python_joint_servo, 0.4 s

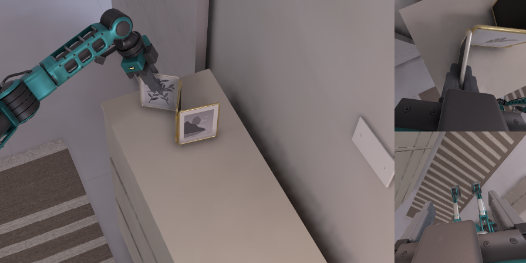R joints 116 7 -97 67 -65 97 -119, 484 1 271, 0 0 -100, 0 -100 0, 94. L joints -21 74 59 45 71 -86 -48, 248 800 101, 42 8 -91, 20 -98 0, 11. Torso joints 120. Camera 712 -211 1373, -19 57 -80, 93 36 3
right.servo_j([2.027, 0.122, -1.685, 1.176, -1.133, 1.692, -2.085])
right.gripper.move(0.094)
left.servo_j([-0.373, 1.287, 1.033, 0.781, 1.241, -1.505, -0.838])
left.gripper.move(0.011)
torso.move(0.120)

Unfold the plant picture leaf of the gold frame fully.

left.servo_j([-0.372, 1.289, 1.031, 0.778, 1.240, -1.501, -0.839])
left.gripper.move(0.028)
